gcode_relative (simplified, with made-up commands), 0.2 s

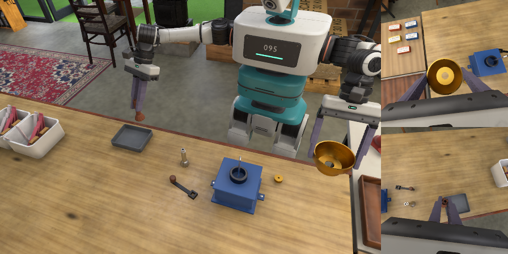R 513 -368 1111, 44 -7 -90, -16 -99 0, 16. L 465 291 1120, 42 5 -91, 12 -99 0, 102. Base. Camera 1032 211 1695, -60 -40 -69, -50 86 -7

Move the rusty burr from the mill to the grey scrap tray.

T1 G91 G1 X-3.0 Y-43.6 Z-13.6 A0.1 B0.0 C-4.8 S0.0
T2 G91 G1 X0.0 Y0.0 Z0.0 A0.0 B0.0 C0.0 S92.5
